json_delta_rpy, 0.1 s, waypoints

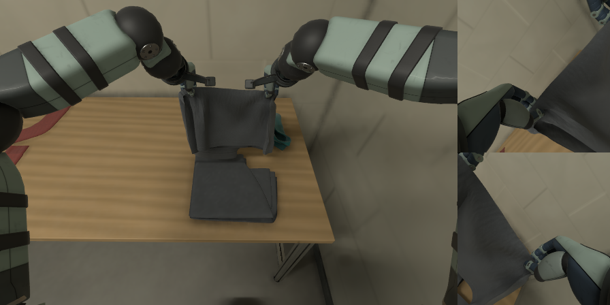R 640 -108 348, 17 0 -99, 98 6 17, 0, tips 16 38 102, 15 51 105, 4 49 105, -11 45 102. L 641 101 355, 19 -1 -98, -98 4 -19, 1, tips 16 -36 103, 18 -52 106, 3 -48 105, -11 -44 103. Base. Head 0 49. Camera 134 0 689, 66 0 -75, 0 -100 0

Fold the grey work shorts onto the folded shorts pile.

{"right": {"position": {"x": 5.5, "y": -0.8, "z": 0.4}, "rotation": {"roll": -0.1, "pitch": 0.6, "yaw": -0.1}, "thumb": {"thumb_x": 1.7, "thumb_y": 26.9, "thumb_z": -17.1}, "index": {"index_x": 1.9, "index_y": -21.6, "index_z": -9.8}, "middle": {"middle_x": -0.2, "middle_y": -8.2, "middle_z": -4.7}, "ring": {"ring_x": 0.2, "ring_y": 0.6, "ring_z": -0.7}}, "left": {"position": {"x": 5.6, "y": 0.1, "z": 0.4}, "grip": 0.00, "thumb": {"thumb_x": 2.1, "thumb_y": -30.4, "thumb_z": -19.1}, "index": {"index_x": -1.0, "index_y": 24.8, "index_z": -11.2}, "middle": {"middle_x": 0.7, "middle_y": 11.5, "middle_z": -5.9}, "ring": {"ring_x": 0.1, "ring_y": 0.7, "ring_z": -0.3}}, "base": {"forward": 0.0, "left": 0.1, "turn_left": 0.0}, "head": {"pan": -0.5, "tilt": 0.0}}
